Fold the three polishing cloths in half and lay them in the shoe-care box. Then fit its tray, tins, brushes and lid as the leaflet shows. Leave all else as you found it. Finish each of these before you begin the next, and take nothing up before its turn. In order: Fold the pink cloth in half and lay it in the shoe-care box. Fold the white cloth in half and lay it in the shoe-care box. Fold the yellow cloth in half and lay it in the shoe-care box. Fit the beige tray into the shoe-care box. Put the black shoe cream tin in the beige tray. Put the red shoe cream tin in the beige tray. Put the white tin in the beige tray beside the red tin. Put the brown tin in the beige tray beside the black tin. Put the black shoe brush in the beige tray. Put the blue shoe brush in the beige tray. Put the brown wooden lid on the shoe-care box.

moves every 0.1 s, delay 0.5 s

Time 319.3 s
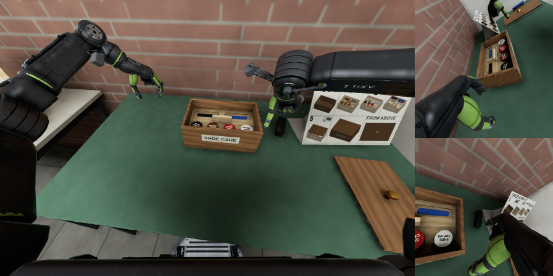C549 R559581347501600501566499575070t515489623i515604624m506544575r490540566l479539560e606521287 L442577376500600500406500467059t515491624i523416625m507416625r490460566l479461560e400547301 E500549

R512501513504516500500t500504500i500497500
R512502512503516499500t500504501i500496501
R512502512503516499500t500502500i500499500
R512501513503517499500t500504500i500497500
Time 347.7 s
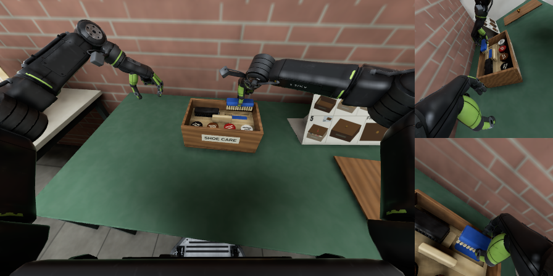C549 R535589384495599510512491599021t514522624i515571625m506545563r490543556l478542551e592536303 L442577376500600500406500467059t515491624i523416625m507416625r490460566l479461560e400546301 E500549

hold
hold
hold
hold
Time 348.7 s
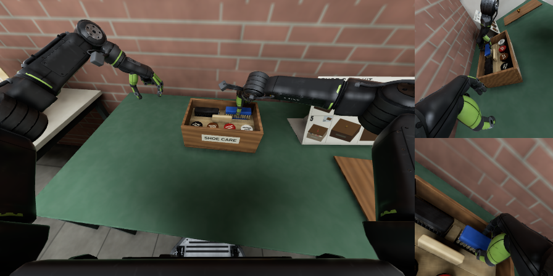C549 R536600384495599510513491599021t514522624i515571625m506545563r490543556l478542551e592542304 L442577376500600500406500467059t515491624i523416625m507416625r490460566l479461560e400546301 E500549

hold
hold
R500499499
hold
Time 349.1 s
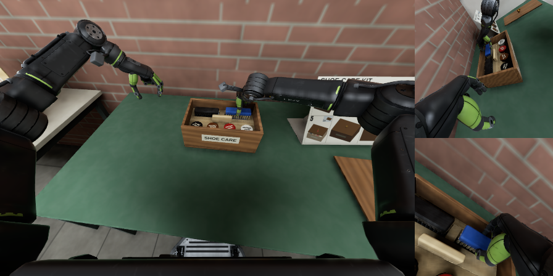C549 R536602383495599510513491599021t514522624i515571625m506545563r490543556l478542551e592542304 L442577376500600500406500467059t515491624i523416625m507416625r490460566l479461560e400546301 E500549

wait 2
Rt502512498i502488498
Rt501500500i500499500
Rt500498500i500502500
Rt500496500i500504500
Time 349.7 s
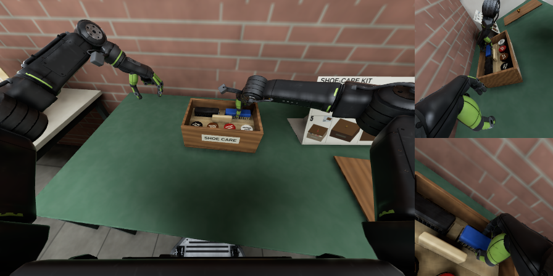C549 R535603383495599510513491599021t514522624i515571625m506545563r490543556l478542551e592543305 L442577376500600500406500467059t515491624i523416625m507416625r490460566l479461560e400546301 E500549

Rt499498500
hold
R501499499t500499500m500499505r500499502l500499503
Rt501500500m500500506r500498506
Rm500500506r500499505l501497504
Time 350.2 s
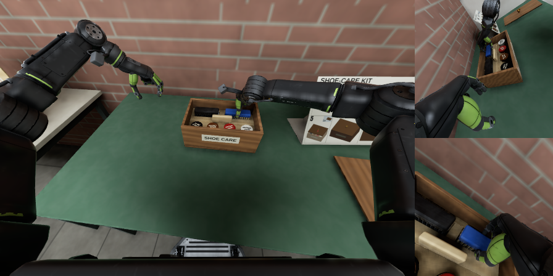C549 R535603383495599510513491599024t514519624i515573625m506545563r490543556l478542551e592543305 L442577376500600500406500467059t515491624i523416625m507416625r490460566l479461560e400546301 E500549

Rm500500506r500497504l501499505
R500497499m500499505r500498504
R500495499
R500489498t500501500m500500502l500500502
R500482498r500501502e500489498
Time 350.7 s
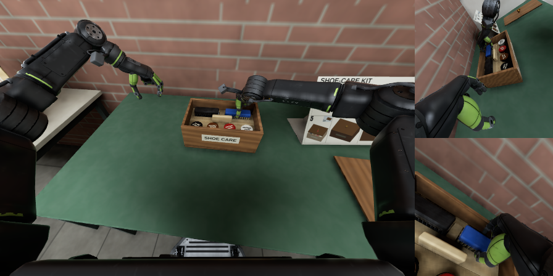C549 R535603383495599510513491599027t514518624i515575625m506544567r490542558l478541553e592543305 L442577376500600500406500467059t515491624i523416625m507416625r490460566l479461560e400546301 E500549

R501471496t500498500i500502500
R501459492
R508459485499502500500t500496500i500503500
R519471477499506500500
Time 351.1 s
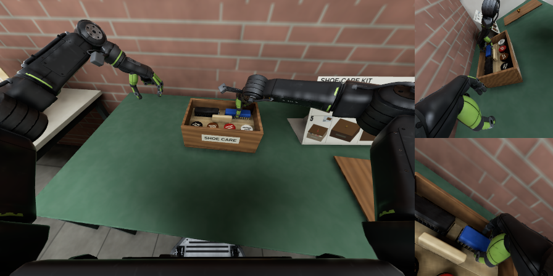C549 R535602383495599510513491599027t515518624i515575625m506543573r490539564l479540558e592543305 L442577376500600500406500467059t515491624i523416625m507416625r490460566l479461560e400546301 E500549

R529485469499508500500t500497500i500503500
R535494464499510500500
R538498462499512500500t500498500i500503500
R539499462499512500500
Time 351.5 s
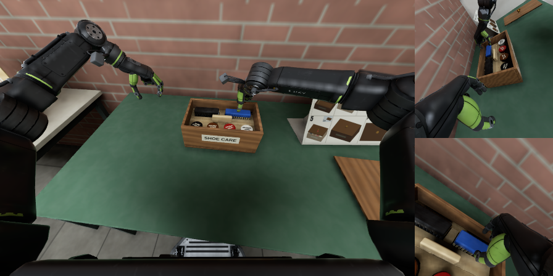C549 R535591382495599510513491599028t515517624i515577625m506544574r490540566l479539560e593537303 L442577376500600500406500467059t515491624i523416625m507416625r490460566l479461560e400546301 E500549

R538499462498512500500t500497500i500502500
R537500461498512500500
R538500462498512500500i500502500e524503468
R539500462498511499500t501498500
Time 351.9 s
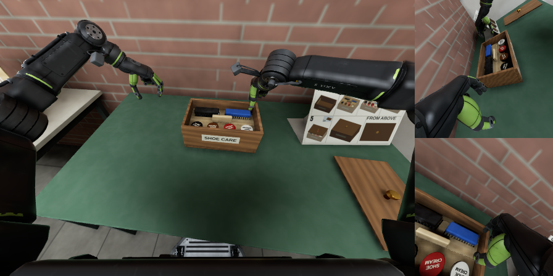C549 R546583370496599510524492597033t514514624i515580625m506544574r490540566l479539560e604532294 L442577376500600500406500467059t515491624i523416625m507416625r490460566l479461560e400547301 E500549

R539500463498511499500t501498500i500503500
R540502465498512500500i500502500
R541503467498512500500t500498500i500502500
R542504468498512500500t500498500
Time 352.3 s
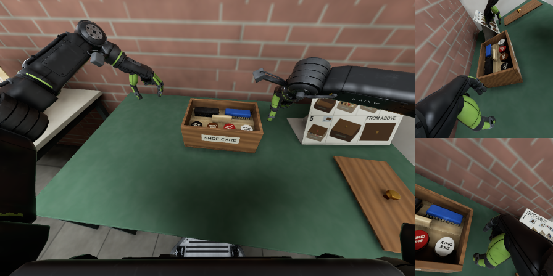C549 R562583354497600509540493591037t514511624i515582625m506544574r490540566l479539560e616534282 L442577376500600500406500467059t515491624i523416625m507416625r490460566l479461560e400547301 E500549

R543505469498512499500t500497500i500502500
R543506471499512499500t500498500
R544507473499512500500t500498500i500502500
R544508474498511500500i500502500
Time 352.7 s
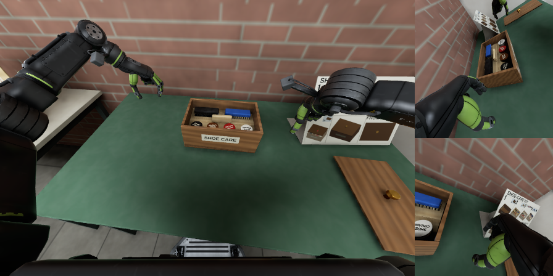C549 R579583338498600507555495583040t515509624i515585625m506544574r490540566l479539560e626538266 L442577376500600500406500467059t515491624i523416625m507416625r490460566l479461560e400546301 E500549

R545508475498511499500t500498500i500502500
R545507475499512499500
R545508474499512500500t499498500i500502500e496521467
R545508474499512500500t500498500e495521468
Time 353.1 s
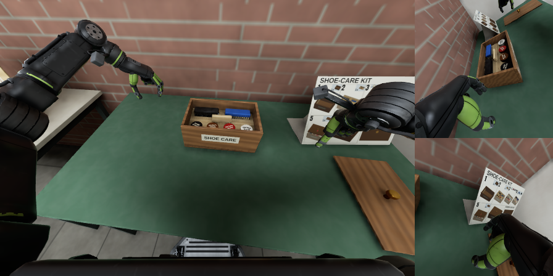C549 R597586325500600506569496572044t515507625i515587625m506544574r490540566l479539560e632547249 L442577376500600500406500467059t515491624i523416625m507416625r490460566l479461560e400546301 E500549

R544508475499511499500t500497500i500502500e494517471
R545508475499511499500t500498500e493514475
R544509476499511499500t500498500i500502500e493512477
R543514477499510500500e493510480
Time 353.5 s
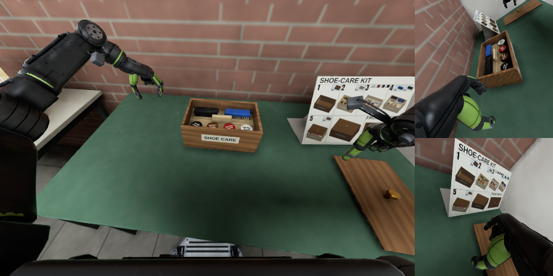C549 R617590314500600504580498559046t515505625i515589625m506544574r490540566l479539560e633557232 L442577376500600500406500467059t515491624i523416625m507416625r490460566l479461560e400547302 E500549

R539519479499508500500t500498500i500503500e493509482
R534522482499506499500e493509483
R526520487500504499500t500498500
R518515491500503499500
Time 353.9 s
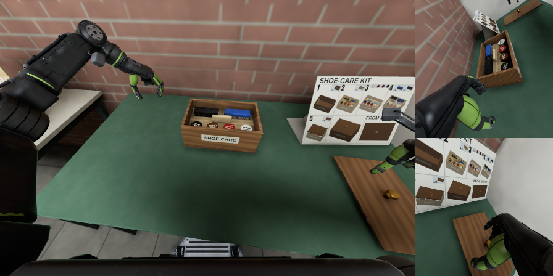C549 R636594304501600502589499545050t515502625i515591626m506544574r490540566l479539560e630565219 L442577377500600500406500467059t515491624i523416625m507416625r490460566l479461560e400547302 E500549

R510509494
hold
hold
hold
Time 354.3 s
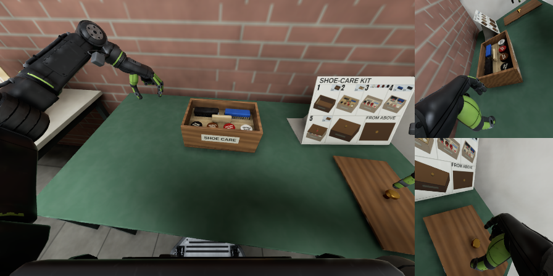C549 R654602295501600500594499534053t515500625i515594626m506544574r490540566l479539560e627569211 L442577377500600500406500467059t515491624i523416625m507416625r490460566l479461560e400547302 E500549

hold
hold
R498498500
hold
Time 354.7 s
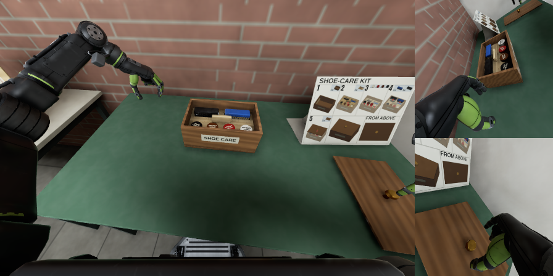C549 R659607292501600500595499531055t515499625i515594626m506544574r490540566l479539560e626570209 L442577377500600500406500467059t515491624i523416625m507416625r490460566l479461560e400547302 E500549

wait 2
Ri501501500m500500501
Rt500497500i503504500m499501512
Rt500493500i506508500m498514535
Rt500491499i506509499m499537546
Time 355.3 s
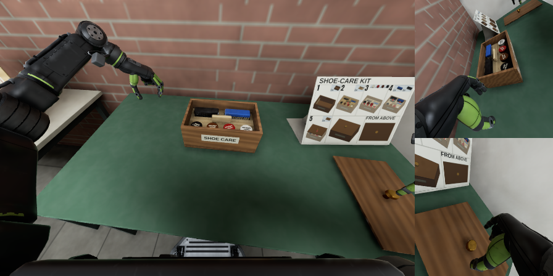C549 R659607293501600500595499531055t515499625i515594626m506544574r490540566l479539560e626570209 L442577377500600500406500467059t515491624i523416625m507416625r490460566l479461560e400547302 E500549

Rt500492498i506507498m501557536
Rm502542517
Ri502503499m501526502
Rm500512499
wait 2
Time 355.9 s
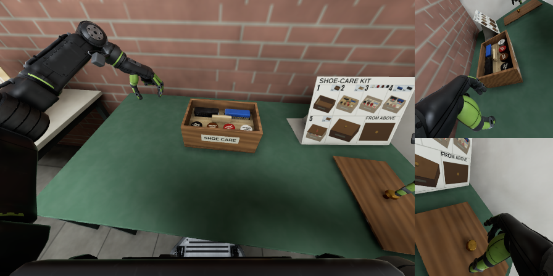C549 R659607293501600500595499531072t515492624i520603625m505556609r490540566l479539560e626570209 L442577377500600500406500467059t515491624i523416625m507416625r490460566l479461560e400547302 E500549

hold
hold
hold
hold
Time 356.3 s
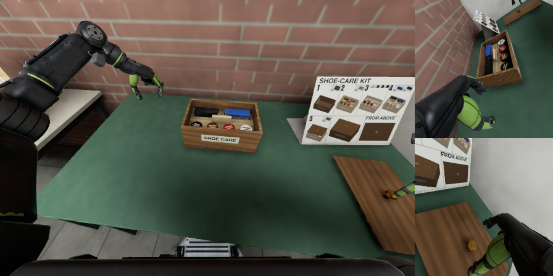C549 R659607293501600500595499531096t515488623i523603625m506603625r490540566l479539560e626570209 L442577377500600500406500467059t515491624i523416625m507416625r490460566l479461560e400547302 E500549

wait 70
R498504499t500506501i500496500m500495500
R498509500t500512501i500490500m500488500
R499515500t500515501i500490500m500487500
R499519501t500512501i500493499m500487500e499504498
R499521500t500514500i500491499m500488500
R499520500t500513500i500489500m500488500
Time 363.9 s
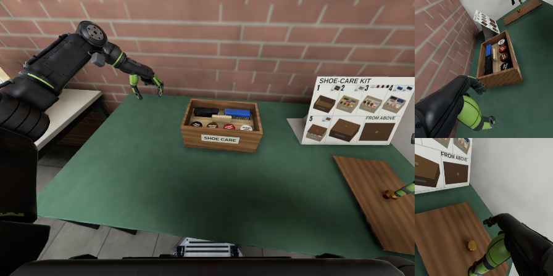C549 R659607293501600500595499531096t515488623i523604625m506606625r490540566l479539560e626570209 L442577377500600500406500467059t515491624i523416625m507416625r490460566l479461560e400547302 E500549

R499515499i500488500m500490500
R498509500t500503500i500495500m500495500
Rt500499500i501500500m501500500
R499499499t500505500i500498500m500497500l500500499
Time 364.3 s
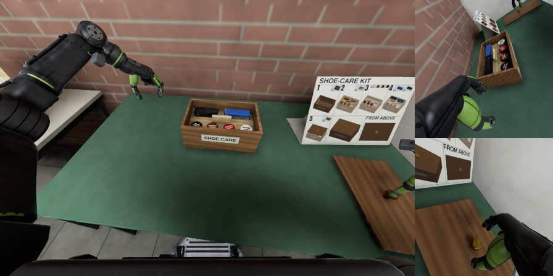C549 R659615293501600500595499531072t515504624i523592625m506591625r490540566l479539560e626570209 L442577377500600500406500467059t515491624i523416625m507416625r490460566l479461560e400547302 E500549

Rt500501500i500498500m500499500l501500500
Rt501508499i500495499m500496499r500500499l500500499
Rt500504500i500495500m500495500r500500501l500500501
Ri500495500
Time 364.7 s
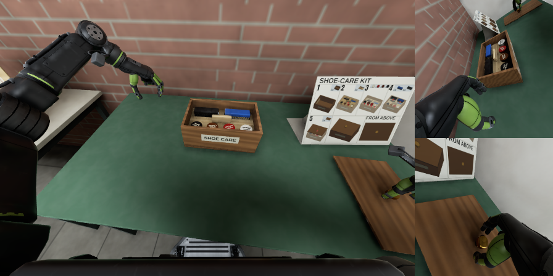C549 R658621293501600500595499531050t515514624i523580625m506580625r490540566l479539560e626570209 L442577377500600500406500467059t515491624i523416625m507416625r490460566l479461560e400547302 E500549

Rt500502501i500496501m500496501r500500501
Rt500503500i500496500m500496500
Rt500504500i500495500m500495500
Rt500504500i500494500m500495500
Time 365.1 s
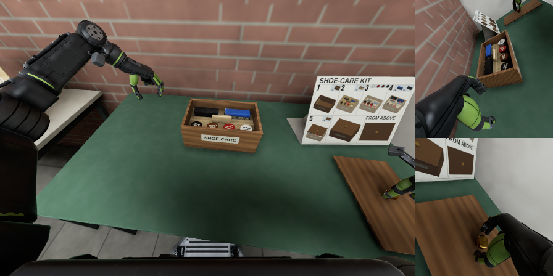C549 R659621293501600500595499531043t515519624i524577625m506577625r490540565l479539559e626570209 L442577377500600500406500467059t515491624i523416625m507416625r490460566l479461560e400547302 E500549

Rt500504500i500495500m500495500
Rt500504500i500495500m501500500
Rt500504500i500494500m500501500
Rt500501500i500495500
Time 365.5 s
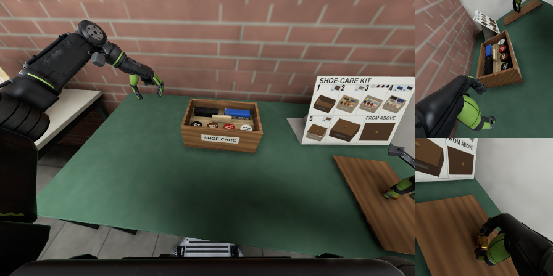C549 R659621293501600500595499531034t515522624i524572625m506571625r490540566l478539560e626570209 L442577377500600500406500467059t515491624i523416625m507416625r490460566l479461560e400547302 E500549

Rt500506499i500497499m499495499r500500499l501500499
Rt501520493i498490496m499488496r500500497l501500497
Rt502528490i498487495m500485495
Rm500487495r500500497l501500497
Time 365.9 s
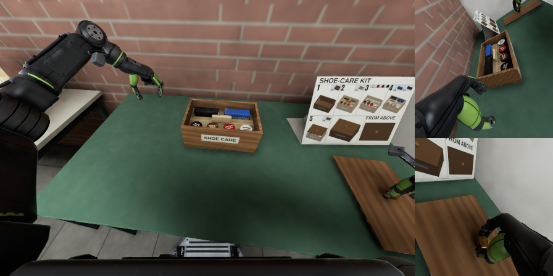C549 R659621293501600500595499531026t515526624i524565626m507569626r490540566l478539560e626570209 L442577377500600500406500467059t515491624i523416625m507416625r490460566l479461560e400547302 E500549

Rt502527490i498487496m500486495r500500497l500500497
Ri498486495m499485494r500500497
Rt502528489r500500497l500500498
Ri497486495r500500497l500501498
Rt503532486i497486495m500482493l500501498
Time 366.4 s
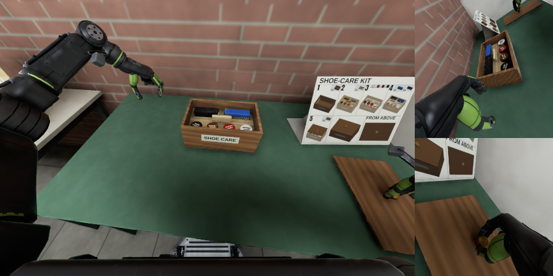C549 R659621293501600500595499531021t516529624i524563625m506567625r490540564l479539558e626570209 L442577377500600500406500467059t515491624i523416625m507416625r490460566l479461560e400547302 E500549

R499496498t504536483i496484494m500480491r500501498l500501498
R499490498l500501498
R498482499t504534484r499501498e500501501
R495476498t502528486i498489495m500479491r499501499l500501499e500502501
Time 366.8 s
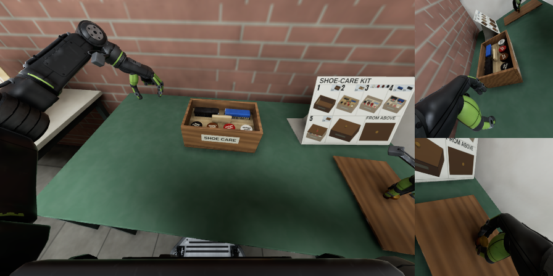C549 R658621293501600500595499531019t515530624i525561625m505567625r490540560l479539555e626570209 L442577377500600500406500467059t515491624i523416625m507416625r490460566l479461560e400547302 E500549

R492473500t502518491i498486495m500493499e500502500
R489473501r500502499
R488474501t498490507i502501502m501506507r500499509l501497508
R487475500t498491506i502499501m501504505
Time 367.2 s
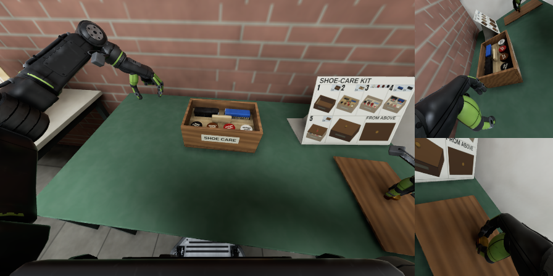C549 R658619293501600500595499531007t518538622i522554623m505567625r491541558l478541552e626570209 L442577377500600500406500467059t515491624i523416625m507416625r490460566l479461560e400547302 E500549

R489478500t498494505i502498501m501502504
R491484500t499500501i501496500m500497501
R495491500i500495500r500500501
Rt501511496i499495498m500495498r500500499
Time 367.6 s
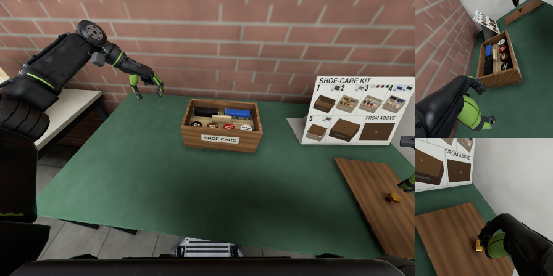C549 R656609294502600500595498531000t517549618i521556624m505550620r490542557l478542551e626570209 L442577377500600500406500467059t515491624i523416625m507416625r490460566l479461560e400547302 E500549

R499498499t503526489i497489495m499489494r500500497l500501498
Rt505537479i496483491m498483489l501500497
Rt505536479r500500497l501500497
Rt503528485i498489495l501500499
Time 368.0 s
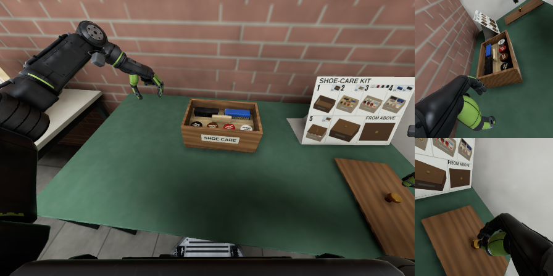C549 R651601294501600500595499531000t515541625i524554626m506553625r490540566l479539559e627568211 L442577377500600500406500467059t515491624i523416625m507416625r490460566l479461560e400547302 E500549

Rt502514494i501501501m499495496r500499504l501500501
Rt500482504i502521504m500515503r500498523l503495511
Rt497454504i500538502m501537505r497525554l500506538
Rt497447502i500543498m499549502r496553555l495537550
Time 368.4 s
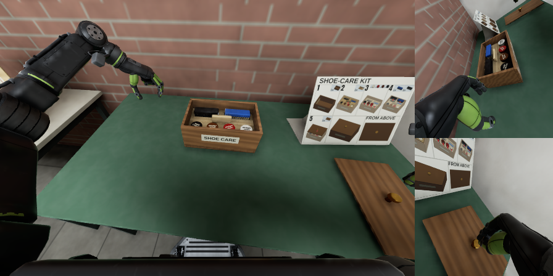C549 R651600294501600500595499531000t515547623i523552625m506550625r490540563l479539557e628568211 L442577377500600500406500467059t515491624i523416625m507416625r490460566l479461560e400547302 E500549

Rt501459498i498530496r497562533l489564534
Rt502477496i498516496r500541507l494556509
Rm499510498l497528496
Rr501510498l501510496
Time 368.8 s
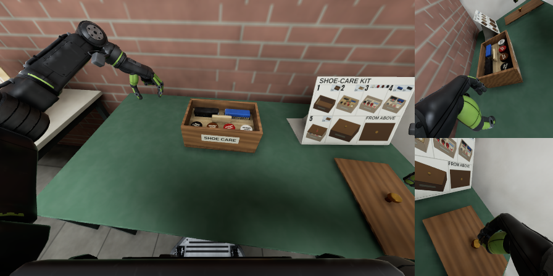C549 R651600294501600500595499531000t516548623i523559627m505553625r490538569l480537560e628568211 L442577377500600500406500467059t515491624i523416625m507416625r490460566l479461560e400547302 E500549

R501502498t500504501i500498500m500502499r500502499l500503499
R504508497t500512503i500494502m500497500e498505497
R508515496t500508501i500493501m500490500r500490500l499496502e497506494
R511520495i500494500m500489500r500491500l500494503e496505492
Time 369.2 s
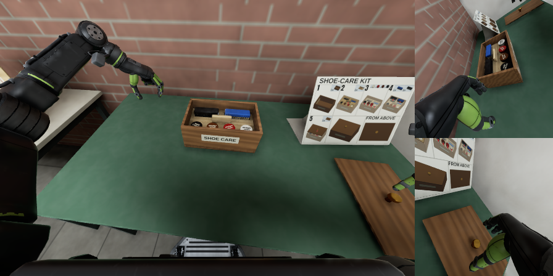C549 R651600294501600500595499531093t515493625i522602625m505600627r487597623l472592608e628568211 L442577377500600500406500467059t515491624i523416625m507416625r490460566l479461560e400547302 E500549

R512524493t499507499i500490500m500489500r500489500l500493503e496503492
R511525494t499509499i500490499m500489499r500490500l500492503e496505492
R508526496t500510500i500489500m500488500r500489500l500491502
R503527498t500504500i500491500m500495500r500496500l500491501
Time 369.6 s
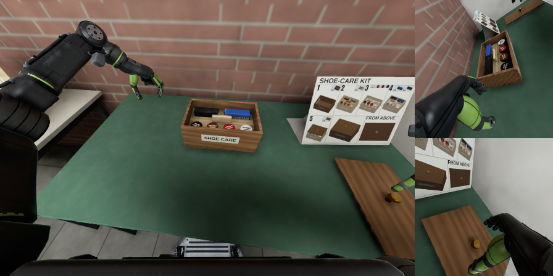C549 R652602293501600500595499531095t515493625i521602625m504604626r487603622l473601604e627569210 L442577377500600500406500467059t515491624i523416625m507416625r490460566l479461560e400547302 E500549

R501524499t500504500i500495500m500495500r500495500l500493501
R499516499t500503500i500496500m500497500l500497500e499503499
R499508499t500503500
Rt500501500i500499500m500499500
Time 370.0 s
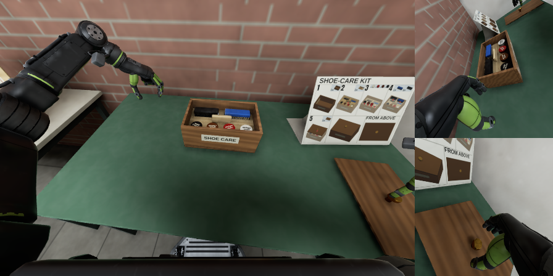C549 R657612291501600499595499531072t515504625i521590626m504590626r487590622l472593608e626571208 L442577377500600500406500467059t515491624i523416625m507416625r490460566l479461560e400547302 E500549

Rt500508499i500495499m500497499
Rt500503500i500500499m500499500
Rt500507500i500497500m500498500
R499500499t500501500i500499500m499500500r500496500l500496500
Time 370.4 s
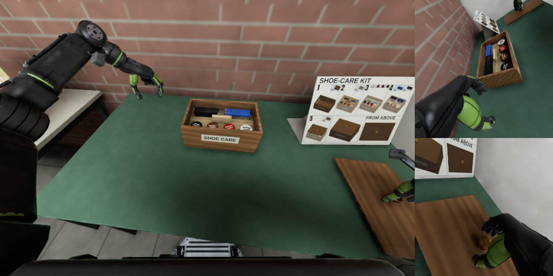C549 R658622291501600500595499531057t515510625i521582626m504582625r488582622l472583609e625571207 L442577377500600500406500467059t515491624i523416625m507416625r490460566l479461560e400547302 E500549

R499501499t500505500i500496501m500499500
R500501498t500504500i500496500m500495500r500495500l500494500
R500500498i500496500r500495500l500495500
Ri500497500m500495500
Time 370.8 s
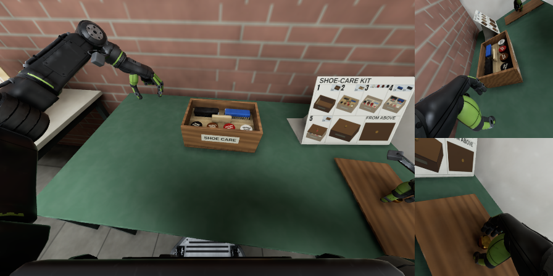C549 R658623291501600500595499531048t515515624i521578625m504579625r488581622l472583609e625571207 L442577377500600500406500467059t515491624i523416625m507416625r490460566l479461560e400547302 E500549

R499499499t500502500m499500500r500497500
Rt500507499i500496500m500499500r500495500l500495500
Rt500504500i500496500m500495500
Rm500495500
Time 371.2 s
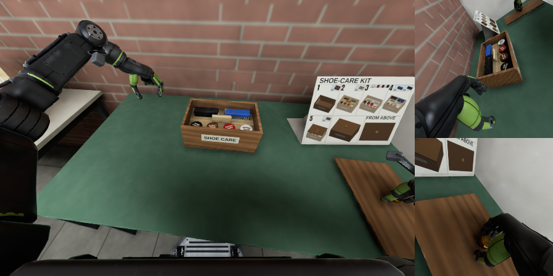C549 R658624291501600500595499531042t515519624i521575625m504578625r488577622l472579609e625571207 L442577377500600500406500467059t515491624i523416625m507416625r490460566l479461560e400547302 E500549

Rt500498500i501500500m500499500
Rt500505499i500497499m500500499
Rt500499500i500499500m501500500
Rt500504500i500498500m500498500r500496500l500497500
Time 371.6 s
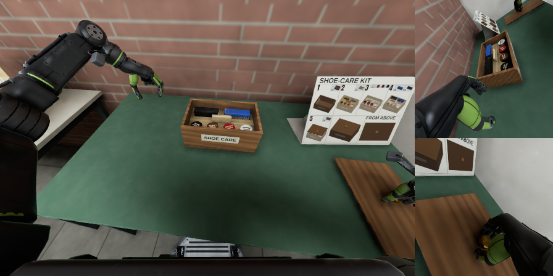C549 R658624291501600500595499531035t515523624i521572625m504574625r488572622l472574609e625571207 L442577377500600500406500467059t515491624i523416625m507416625r490460566l479461560e400547302 E500549

Rt500507499i500496500m500497500
Rt501513497i500493498m500496499
Rt501512497m500496499r500497500l501497500
Rt501511497i500495499m500496500r500496500l501496500
Rm500497500
Ri499494499r500497500l500497500
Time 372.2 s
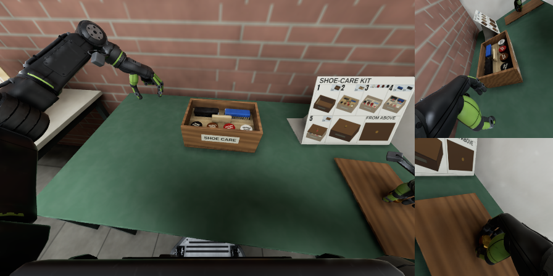C549 R658624291501600500595499531028t515526624i521567625m504570625r488569622l472570609e625571207 L442577377500600500406500467059t515491624i523416625m507416625r490460566l479461560e400547302 E500549

Rt500508498m500497499l500498500
Rt500509498r500498500l500498500
Ri500494499m500497499
Rm500497499l500499500
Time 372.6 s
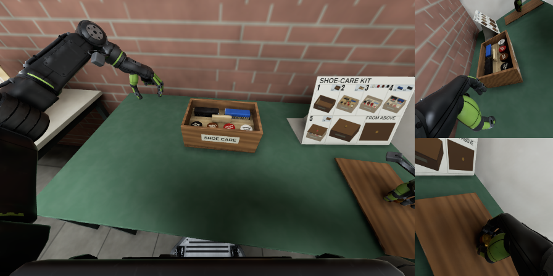C549 R658625291501600500595499531017t516532623i521563624m504566624r488564622l473566609e625571207 L442577377500600500406500467059t515491624i523416625m507416625r490460566l479461560e400547302 E500549

Rt500510497i500493498m500496499r500499500l500499500
Rr500499500l500499500
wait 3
R499496499
hold
hold
Rm500495499r500499500l500499500
hold
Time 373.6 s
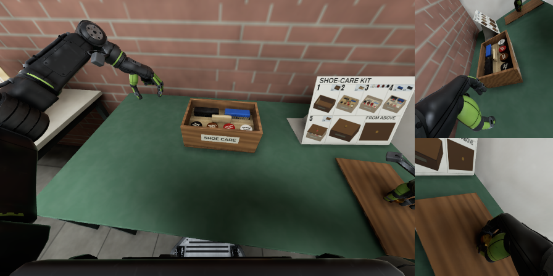C549 R658625291501600500595499531013t515534623i521561625m504564625r488559622l473561609e625571206 L441577377500600500406500467059t515491624i523416625m507416625r490460566l479461560e400547302 E500549

R499495499
R499493499i499495499m501495498
R499491499
R499488499
R499485499i500495498m500494497r500499499l500499500
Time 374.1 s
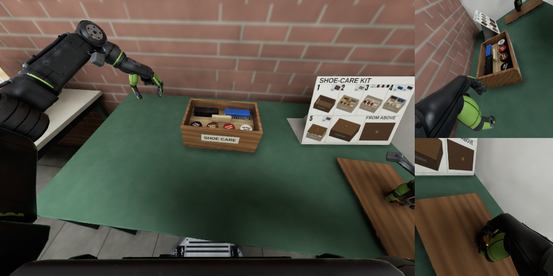C549 R658625291501600500595499531012t515535623i521560624m504564625r488559622l473560609e625571206 L441577377500600500406500467059t515491624i523416625m507416625r490460566l479461560e400547302 E500549

R498480499
R498478500e500501501
R499476500e500503501
R499477500
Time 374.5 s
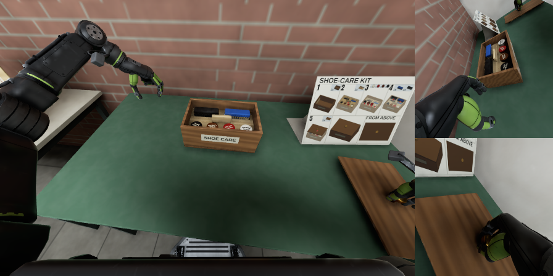C549 R658623291501600500595499531011t515535623i521559625m504564626r488558622l472560609e625571206 L441577377500600500406500467059t515491624i523416625m507416625r490460566l479461560e400547302 E500549

R499479499
R499484499
R498491499
Rt499507498i500498500m501493497
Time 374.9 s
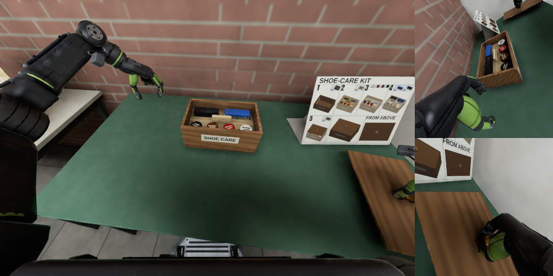C549 R658616291501600500595499531009t516536623i521557623m504563625r487558621l472559609e625571206 L441577377500600500406500467059t515491624i523416625m507416625r490460566l479461560e400547302 E500549

hold
hold
hold
hold
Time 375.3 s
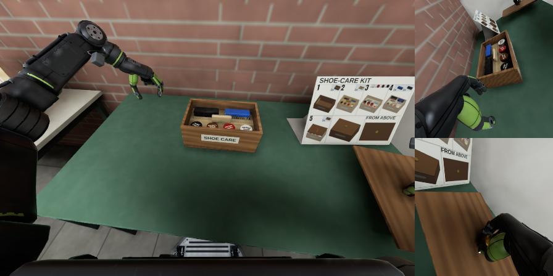C549 R658609291501600500595499531009t516536623i521557623m504563625r487558621l472559609e625570207 L441577377500600500406500467059t515491624i523416625m507416625r490460566l479461560e400547302 E500549

R499497499
Rt498506499i499499500r500498500
hold
R499497499t498505499m500494497
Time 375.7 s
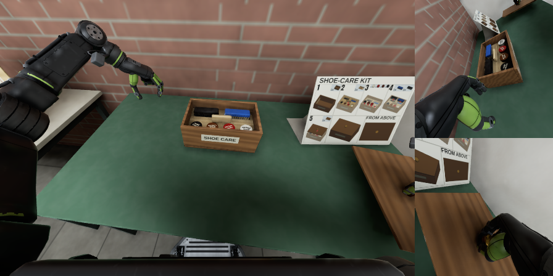C549 R658609291501600500595499531009t516536623i521557624m504563625r487558621l472559609e625570207 L441577377500600500406500467059t515491624i523416625m507416625r490460566l479461560e400547302 E500549

Rt499504499i500499500m500495498r500499500
R498496500t499502499i500501500m500497498
R493492502500498500500t499500500i500502500m500497499
R486487504499497499500t499500500i500502500m500498499
